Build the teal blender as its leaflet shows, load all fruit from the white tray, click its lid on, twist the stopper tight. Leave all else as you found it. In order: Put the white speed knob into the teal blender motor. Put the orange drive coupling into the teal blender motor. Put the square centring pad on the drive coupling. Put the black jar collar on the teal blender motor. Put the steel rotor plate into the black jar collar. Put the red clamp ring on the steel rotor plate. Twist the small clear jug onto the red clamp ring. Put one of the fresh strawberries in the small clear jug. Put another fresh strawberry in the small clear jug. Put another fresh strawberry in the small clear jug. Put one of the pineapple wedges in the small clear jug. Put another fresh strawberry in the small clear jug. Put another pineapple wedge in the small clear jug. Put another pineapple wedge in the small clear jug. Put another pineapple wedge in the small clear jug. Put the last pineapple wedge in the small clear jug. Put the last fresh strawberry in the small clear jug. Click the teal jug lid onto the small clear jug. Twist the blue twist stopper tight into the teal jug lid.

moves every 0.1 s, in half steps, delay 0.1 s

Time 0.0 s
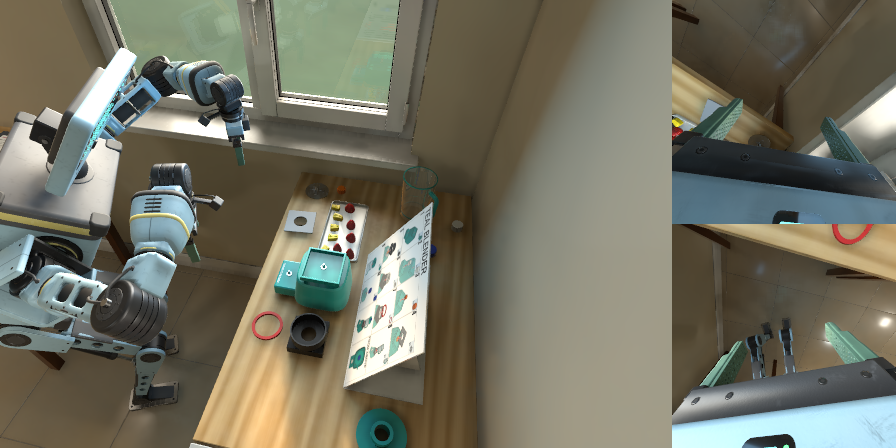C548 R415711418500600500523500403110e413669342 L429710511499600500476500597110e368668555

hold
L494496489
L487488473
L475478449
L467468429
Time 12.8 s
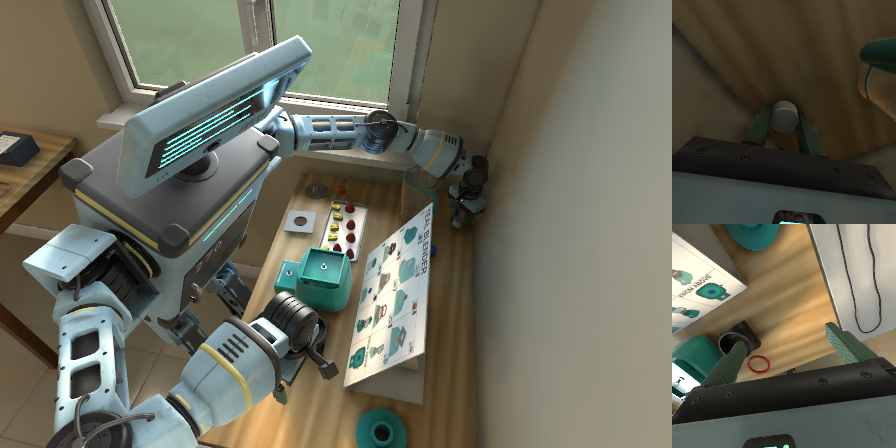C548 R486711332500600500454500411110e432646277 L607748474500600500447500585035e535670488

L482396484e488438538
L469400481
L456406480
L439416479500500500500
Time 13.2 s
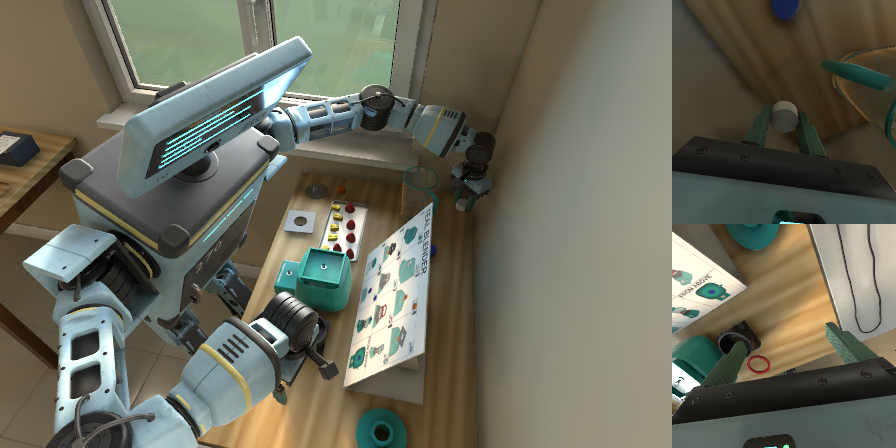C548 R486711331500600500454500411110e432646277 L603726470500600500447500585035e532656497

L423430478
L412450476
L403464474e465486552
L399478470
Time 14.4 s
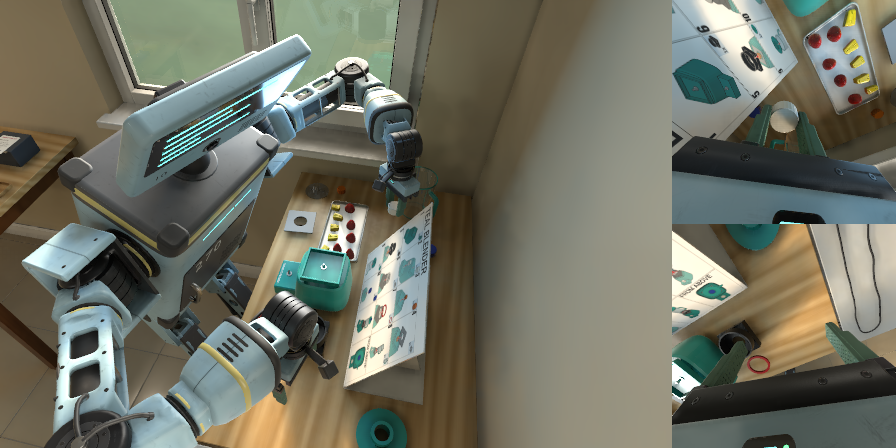C548 R486711332500600500454500411110e432646277 L544709445501600500447500585035e518649517

L431524427
L448522441
L469520460
L486512480
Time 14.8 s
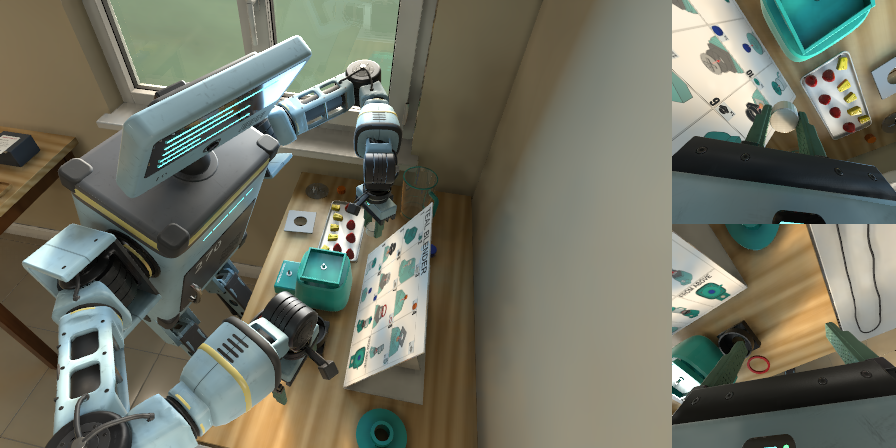C548 R486711331500600500454500411110e432646277 L529714431500600500447500585035e526646506

L495504493
hold
hold
B499500501
B497497508
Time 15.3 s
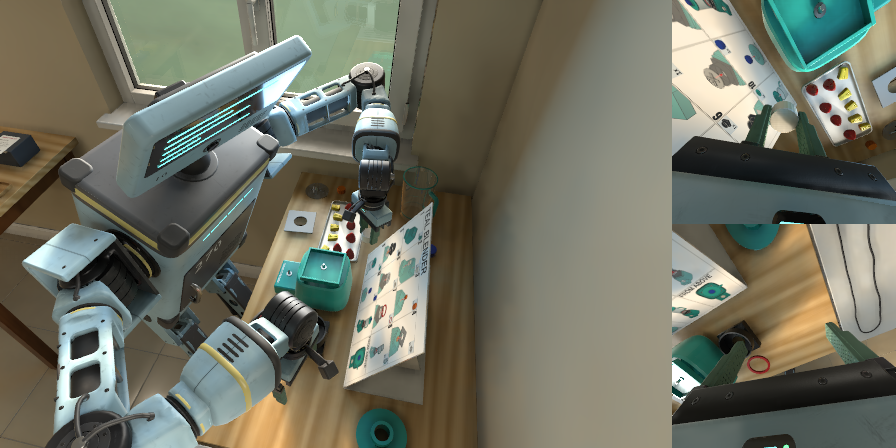C548 R486711332500600500454500411110e432646277 L527716428500600500447500585035e527646504

B493492521
B487487535
B483482548
B480478559
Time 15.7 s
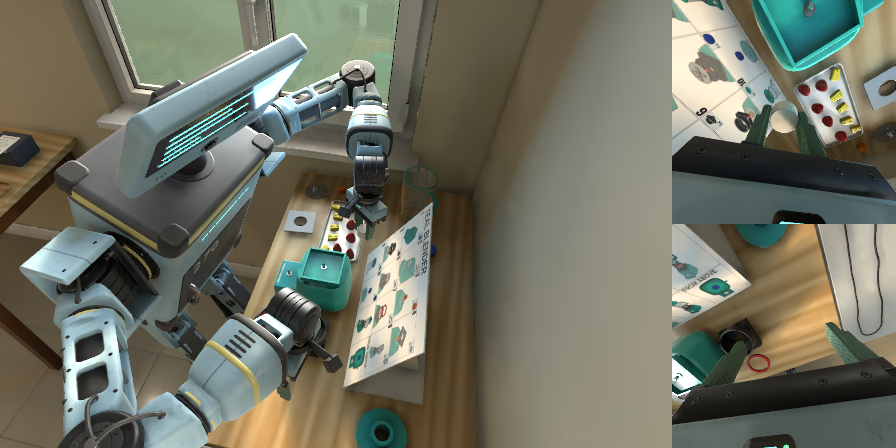C548 R487711335499600500460499408110e437646277 L523716433499600500442500581035e517646509

B478474566
B476473570
B476473571
B477474568
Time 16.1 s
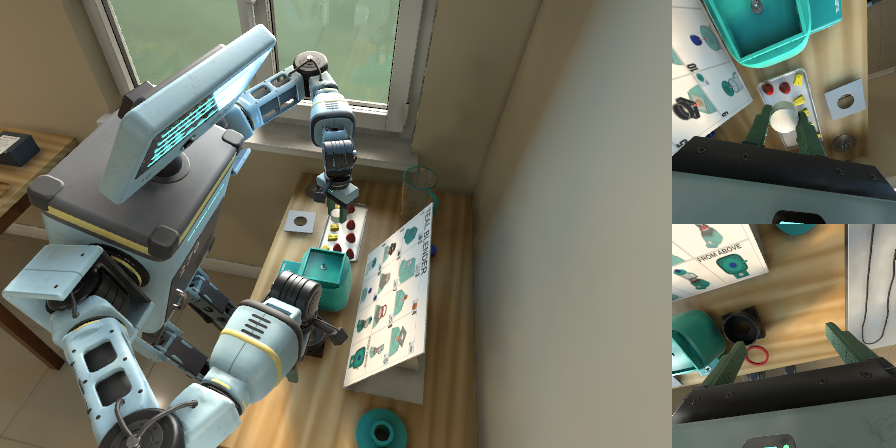C548 R488711344500600500479499402110e450646278 L503716448500600500427500568035e484646521

B479476563
B482479555
B486484543
B490489530
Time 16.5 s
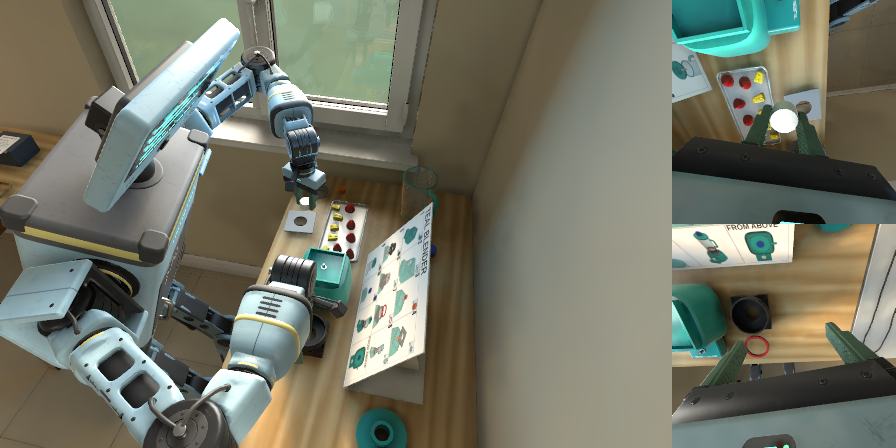C548 R487711354500600500498500400110e462646281 L482715459500600500415500553035e449646527

B495495515
hold
hold
hold
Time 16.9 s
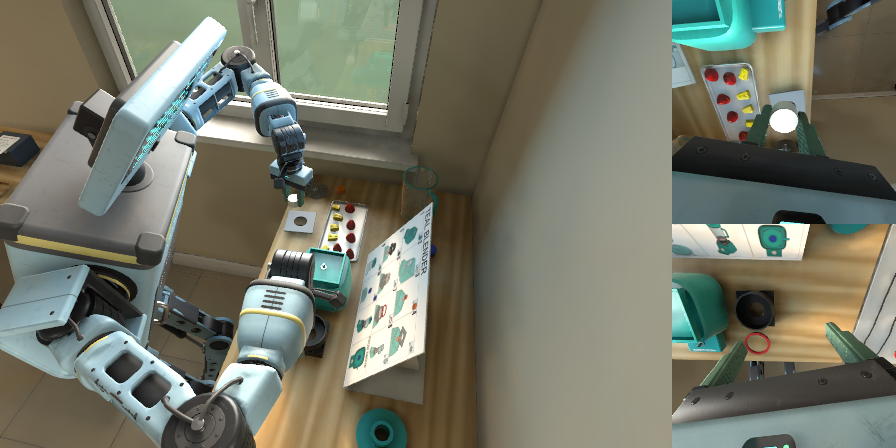C548 R486711356500600500504500400110e466646283 L475715461500600500412500548035e438646527

hold
L498500496500502500500
L497506485500510500500
L499512470500520500500
